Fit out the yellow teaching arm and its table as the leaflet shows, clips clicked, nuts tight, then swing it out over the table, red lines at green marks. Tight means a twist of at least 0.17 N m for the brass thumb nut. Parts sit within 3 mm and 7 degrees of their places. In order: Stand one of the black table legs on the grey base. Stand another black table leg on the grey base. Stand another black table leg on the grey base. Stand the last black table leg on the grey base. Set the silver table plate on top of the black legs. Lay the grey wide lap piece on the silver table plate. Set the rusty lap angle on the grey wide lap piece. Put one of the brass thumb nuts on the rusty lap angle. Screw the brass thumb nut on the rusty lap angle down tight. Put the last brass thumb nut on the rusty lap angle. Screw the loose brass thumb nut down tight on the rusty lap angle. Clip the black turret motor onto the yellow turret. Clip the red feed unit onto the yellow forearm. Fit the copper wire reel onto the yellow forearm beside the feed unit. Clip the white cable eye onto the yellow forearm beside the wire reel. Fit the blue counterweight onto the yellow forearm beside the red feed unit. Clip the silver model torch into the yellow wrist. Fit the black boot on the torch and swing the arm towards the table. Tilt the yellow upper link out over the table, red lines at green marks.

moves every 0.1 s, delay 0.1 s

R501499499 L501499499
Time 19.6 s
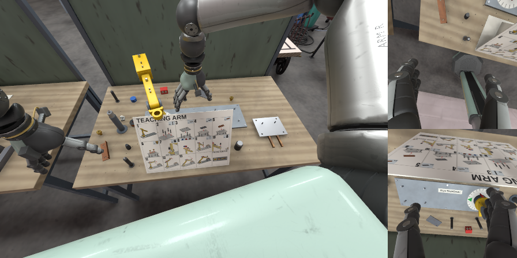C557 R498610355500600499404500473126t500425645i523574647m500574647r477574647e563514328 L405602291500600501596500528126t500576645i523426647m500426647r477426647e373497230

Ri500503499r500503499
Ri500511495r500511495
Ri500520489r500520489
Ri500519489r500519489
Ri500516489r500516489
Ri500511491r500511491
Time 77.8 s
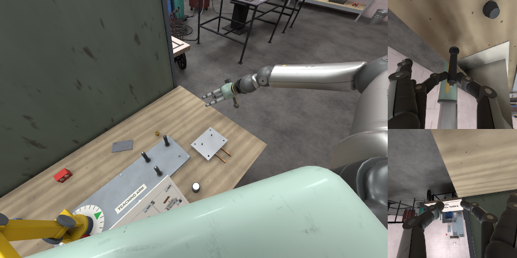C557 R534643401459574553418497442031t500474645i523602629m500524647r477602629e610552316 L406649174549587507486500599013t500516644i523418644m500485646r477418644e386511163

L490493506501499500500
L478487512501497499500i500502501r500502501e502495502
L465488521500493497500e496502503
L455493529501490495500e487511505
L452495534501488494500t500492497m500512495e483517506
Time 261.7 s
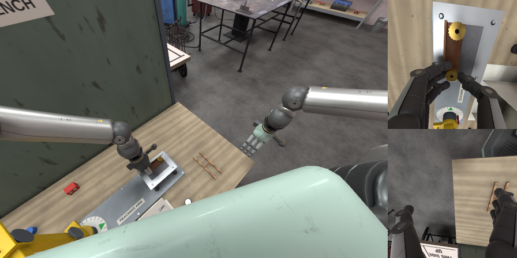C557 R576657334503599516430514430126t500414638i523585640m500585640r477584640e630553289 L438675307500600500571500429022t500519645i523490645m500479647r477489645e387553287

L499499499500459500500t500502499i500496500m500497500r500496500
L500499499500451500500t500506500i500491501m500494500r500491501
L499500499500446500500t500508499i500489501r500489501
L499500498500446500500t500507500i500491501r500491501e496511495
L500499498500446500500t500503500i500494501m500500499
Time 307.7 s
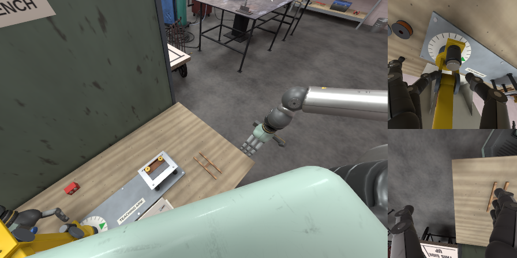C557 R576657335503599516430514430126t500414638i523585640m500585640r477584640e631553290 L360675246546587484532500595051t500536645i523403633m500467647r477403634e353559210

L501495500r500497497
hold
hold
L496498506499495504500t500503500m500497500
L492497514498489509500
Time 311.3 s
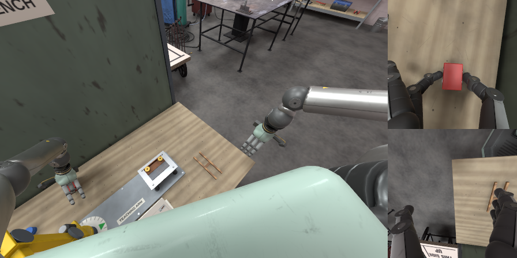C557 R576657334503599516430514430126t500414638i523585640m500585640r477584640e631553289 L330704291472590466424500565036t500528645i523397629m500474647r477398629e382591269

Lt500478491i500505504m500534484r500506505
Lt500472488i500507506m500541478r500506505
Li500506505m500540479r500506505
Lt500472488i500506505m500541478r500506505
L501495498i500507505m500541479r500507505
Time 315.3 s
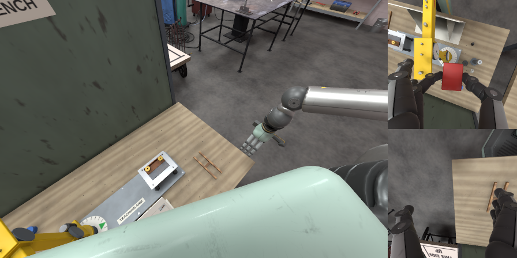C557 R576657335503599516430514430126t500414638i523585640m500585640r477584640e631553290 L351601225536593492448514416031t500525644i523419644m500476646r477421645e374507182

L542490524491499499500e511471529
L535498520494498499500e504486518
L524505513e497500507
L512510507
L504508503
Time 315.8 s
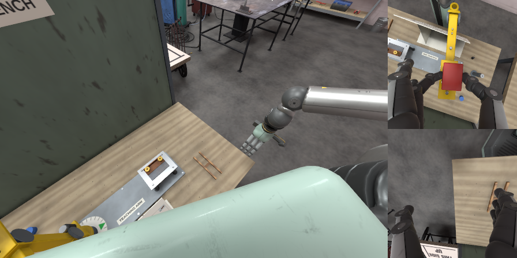C557 R576657335503599516430514430126t500414638i523585640m500585640r477584640e630553289 L371596236538590478450500413031t500525644i523419644m500476646r477421645e378495193

L501502500
hold
hold
hold
hold
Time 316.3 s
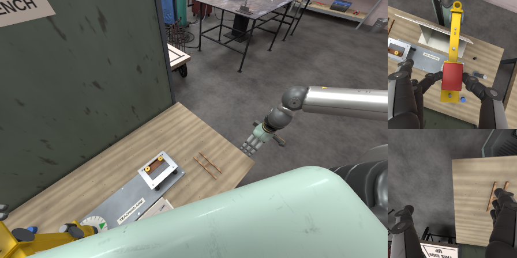C557 R576657335503599516430514430126t500414638i523585640m500585640r477584640e631553290 L373598238538590479450501413031t500525644i523419644m500476646r477421645e377497193

hold
hold
hold
L500500499
L499500498
hold
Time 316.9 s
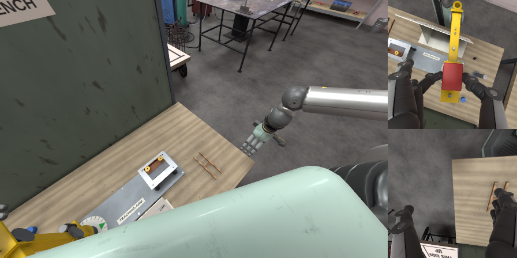C557 R576657335503599516430514430126t500414638i523585640m500585640r477584640e631553290 L373598238538590479450501413031t500525644i523419644m500476646r477421645e377497193

hold
hold
L502509498
L504517498
L503516498
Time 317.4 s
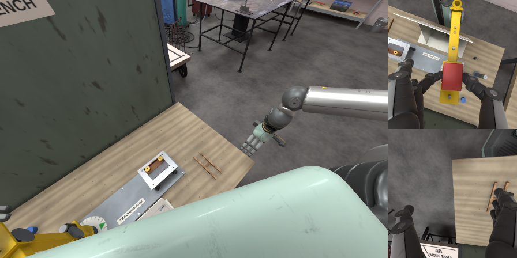C557 R576657335503599516430514430126t500414638i523585640m500585640r477584640e630553290 L373601237538590479450501413031t500525644i523419644m500476646r477421645e376498193

L501511498
L500507499
L500505499
L500504499
L501503499
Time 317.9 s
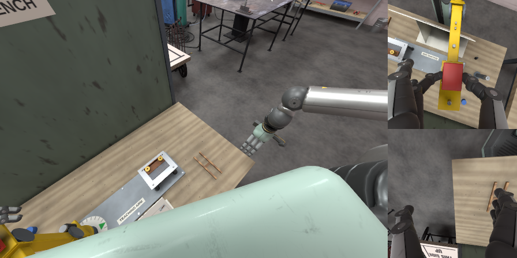C557 R576657335503599516430514430126t500414638i523585640m500585640r477584640e631553290 L373606237538590479450501413031t500525644i523419644m500476646r477421645e373501193

L501503499
L501504499
hold
hold
hold
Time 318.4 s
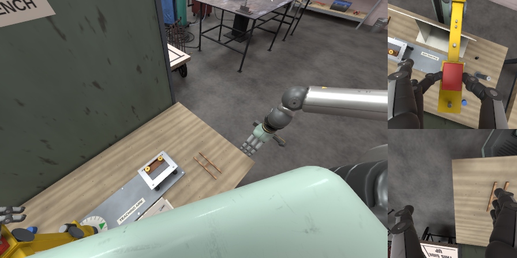C557 R576657335503599516430514430126t500414638i523585640m500585640r477584640e631553290 L373608237538590479450501413031t500525644i523419644m500476646r477421645e372503193

L500502498
L500506498
L500508499
L500510499
L500510499
hold
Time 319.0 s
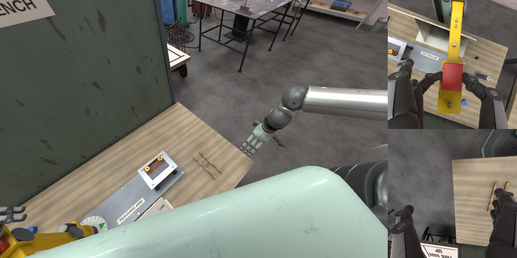C557 R576657335503599516430514430126t500414638i523585640m500585640r477584640e630553290 L372609238538590479450501413031t500525643i523419644m500476645r477421645e371503194

hold
L500506498
L500503498
L500500499
L500497499
L500496498
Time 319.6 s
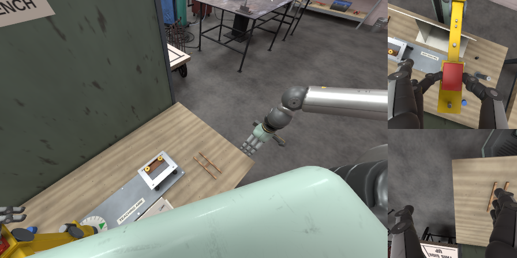C557 R576657335503599516430514430126t500414638i523585640m500585640r477584640e630553290 L373608238538590479450501413031t500525644i523419644m500477646r477421645e372503193

L500495498
hold
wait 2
L501498499t500486496m500523492
L501499499t500501500m500501500
Lm500499500
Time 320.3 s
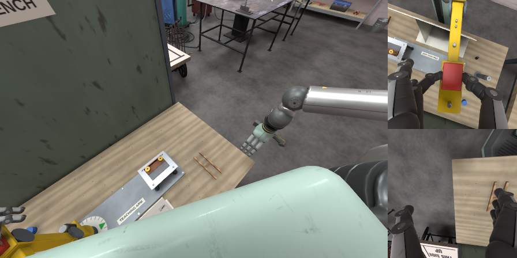C557 R576657335503599516430514430126t500414638i523585640m500585640r477584640e631553289 L373608237538590480450502413032t500526644i523419644m500476646r477421645e372503192

L501500499
Lt500500499
L501499499t500501500m500500499
L501496499t500505500i500499499m500496500r500498499
L500490499t500509500i500489493m500491500r500488493
L500482499t500508501i500486492r500484490
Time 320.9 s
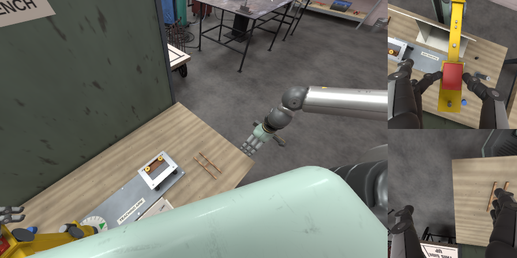C557 R576657335503599516430514430126t500414638i523585640m500585640r477584640e631553290 L373607237538590479450501413041t500530644i523419644m500472646r477420644e372502193

L501477499t500505501i500487491m500495501r500484489
L501476498i500489491r500488491
L501480498i500496496r500492494
L500488499r500495496
hold
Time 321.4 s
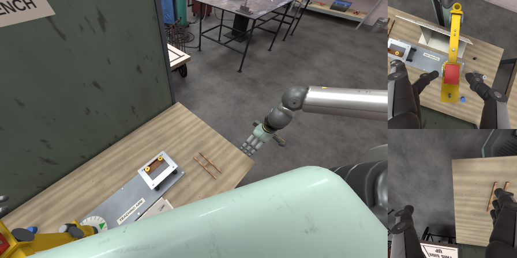C557 R576657335503599516430514430126t500414638i523585640m500585640r477584640e630553290 L373596237538590480450501413054t500536645i523405636m500465647r477399630e377497191

hold
L500500499i500495496
L499499498t500502500m500499500
L490496493502496500500t500505500m500495500
L479495487503490499500i500496497
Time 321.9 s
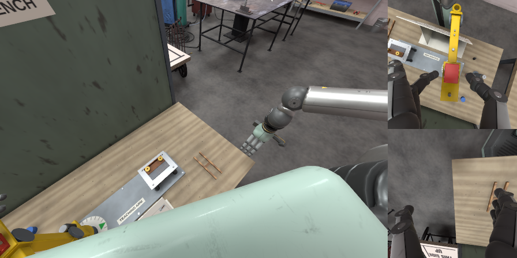C557 R576657335503599516430514430126t500414638i523585640m500585640r477584640e631553290 L373596237538590480451502413055t500537645i523403634m500465647r477398629e378496192

L468509481504483497500i500496496
L460526477505476496500i500496496
L459540477503472497500
L463547478501470498500
L471549482498470500500i500499499
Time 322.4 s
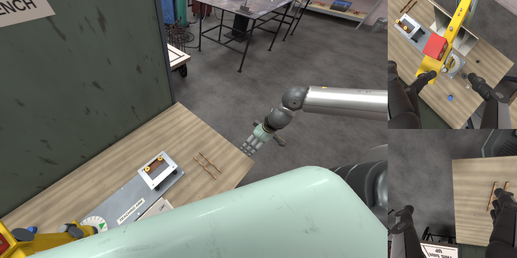C557 R576657335503599516430514430126t500414638i523585640m500585640r477584640e631553290 L354608227547588504490510401063t500541645i523398630m500460647r477398629e375505184

L478549485495470501500
L484551486493469502500
L487553487492469504500
L490555489491470505500
L493557489489471506500
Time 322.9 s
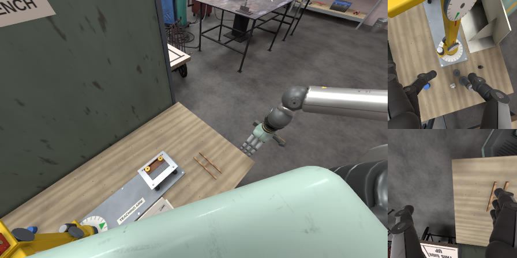C557 R576657335503599516430514430126t500414638i523585640m500585640r477584640e631553290 L342636220538590519546499411063t500541645i523398629m500460647r477398629e369523175

L496559490489473508500
L499558491489476509500
L502558491489478510500
L505558491489480511500
L508555491490484511500
